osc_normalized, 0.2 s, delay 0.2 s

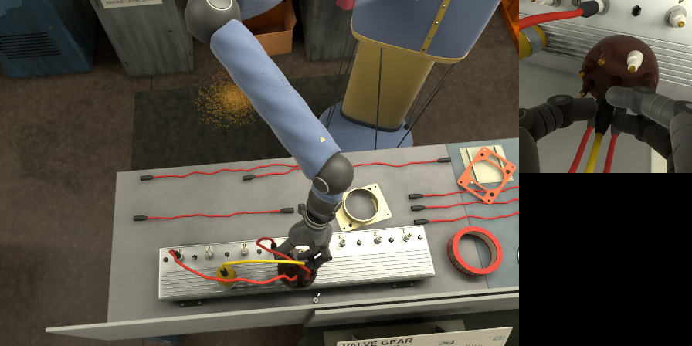R 943 -107 208, 41 -6 -91, -44 86 -26, 11, tips 0 -20 159, 15 10 160, -15 17 160. Base. Camera 1197 -87 1350, -38 -17 -91, -35 94 -3

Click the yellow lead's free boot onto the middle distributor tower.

[0.000, 0.000, 0.000, 0.000, 0.000, 0.000, 1.00, 0.000, 0.082, -0.056, 0.000, -0.067, -0.042, 0.000, -0.070, -0.044, 0.000, 0.000, 0.000]
